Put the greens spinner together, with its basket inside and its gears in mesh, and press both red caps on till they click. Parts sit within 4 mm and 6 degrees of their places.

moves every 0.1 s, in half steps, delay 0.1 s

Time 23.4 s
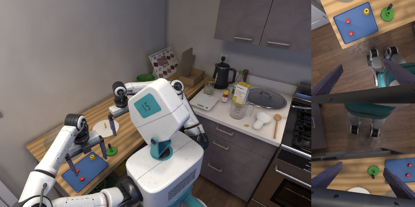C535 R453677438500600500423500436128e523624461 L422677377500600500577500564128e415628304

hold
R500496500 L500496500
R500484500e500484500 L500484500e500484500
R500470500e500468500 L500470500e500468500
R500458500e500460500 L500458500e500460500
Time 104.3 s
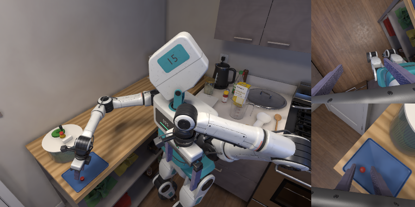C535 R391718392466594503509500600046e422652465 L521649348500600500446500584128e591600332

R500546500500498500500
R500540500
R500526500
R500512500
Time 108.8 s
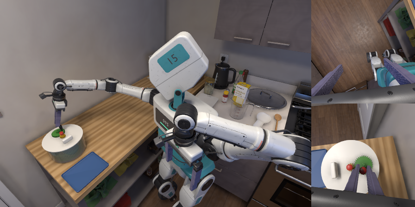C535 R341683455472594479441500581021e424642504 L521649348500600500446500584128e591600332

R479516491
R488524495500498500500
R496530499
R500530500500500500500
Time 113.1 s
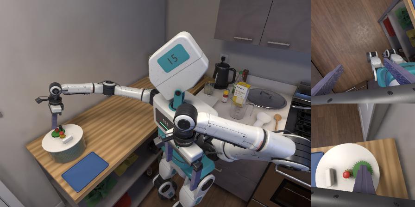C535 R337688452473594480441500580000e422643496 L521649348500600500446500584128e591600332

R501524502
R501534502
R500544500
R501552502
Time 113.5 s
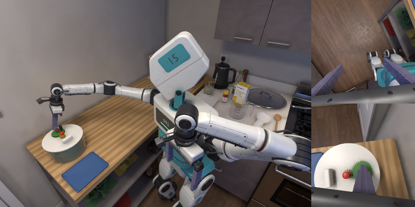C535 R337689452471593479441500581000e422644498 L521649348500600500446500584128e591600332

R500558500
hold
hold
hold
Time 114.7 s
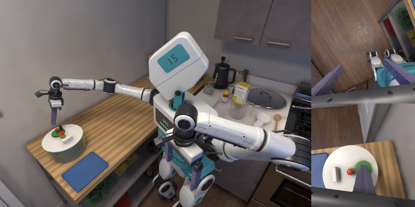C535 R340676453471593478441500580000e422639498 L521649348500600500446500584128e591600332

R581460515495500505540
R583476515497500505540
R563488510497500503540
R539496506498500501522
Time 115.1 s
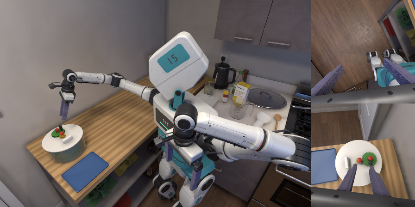C535 R357668456465591476441499581049e429639517 L521649348500600500446500584128e591600332

R519500501
hold
hold
R500502500
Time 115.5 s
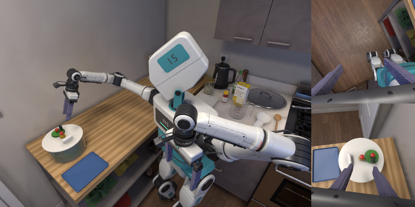C535 R361668456465591476441499581060e431640521 L520649348500600500446500584128e591600332

hold
hold
hold
hold
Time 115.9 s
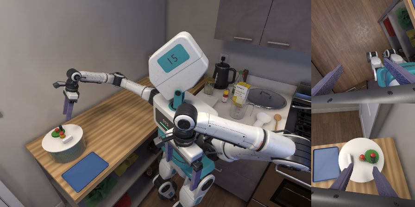C535 R361668456466591475441500581060e431640521 L520649348500600500446500584128e591600332

hold
hold
hold
hold
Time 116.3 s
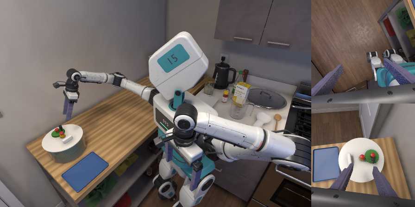C535 R361668456466591475441500581060e431640521 L520649348500600500446500584128e591600332

done
